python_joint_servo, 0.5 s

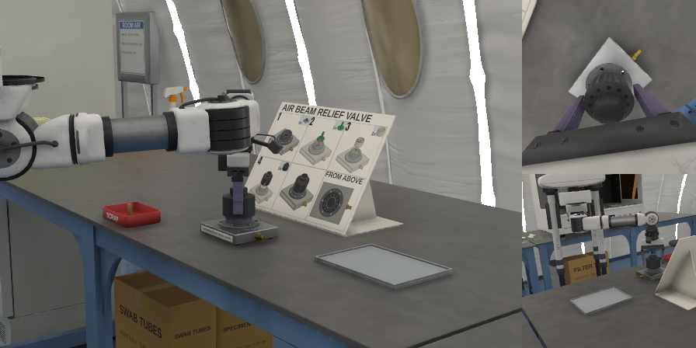R joints 9 93 -90 84 -87 90 93, 730 314 75, 0 0 -100, -31 -95 0, 84. Torso joints 648. Base. Camera 231 -1321 464, 31 93 -18, 95 -32 0
arm.servo_j([0.162, 1.617, -1.570, 1.462, -1.522, 1.576, 1.619])
arm.gripper.move(0.084)
torso.move(0.648)
base.move(0.000, 0.000, 0.000)

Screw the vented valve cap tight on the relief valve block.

arm.servo_j([0.160, 1.614, -1.566, 1.459, -1.526, 1.584, 0.482])
